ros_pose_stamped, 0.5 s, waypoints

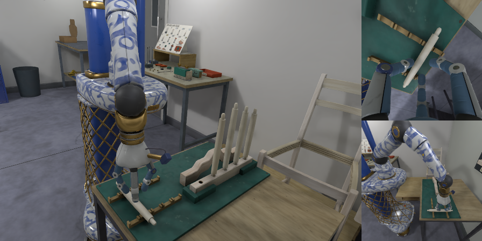R 549 -246 65, 8 0 -100, 0 -100 0, 37, tips 0 -27 147, 23 13 146, -23 13 147. Base. Camera 991 -510 493, -67 63 -39, 66 75 7
pose: {position: {x: 0.5488, y: -0.2465, z: 0.0647}, orientation: {x: 0.999, y: -0.002, z: 0.039, w: 0.001}}
gripper: {position: 0.0375}
thumb: {thumb_x: 0.0000, thumb_y: -0.0270, thumb_z: 0.1467}
index: {index_x: 0.0229, index_y: 0.0131, index_z: 0.1463}
middle: {middle_x: -0.0232, middle_y: 0.0134, middle_z: 0.1467}
base: {forward: 0.0000, left: 0.0000, turn_left: 0.000}

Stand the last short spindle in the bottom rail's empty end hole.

pose: {position: {x: 0.5492, y: -0.2492, z: 0.0270}, orientation: {x: 1.000, y: -0.002, z: 0.002, w: 0.000}}
gripper: {position: 0.0370}
thumb: {thumb_x: 0.0000, thumb_y: -0.0269, thumb_z: 0.1467}
index: {index_x: 0.0225, index_y: 0.0136, index_z: 0.1459}
middle: {middle_x: -0.0227, middle_y: 0.0140, middle_z: 0.1461}
base: {forward: 0.0001, left: -0.0002, turn_left: 0.000}
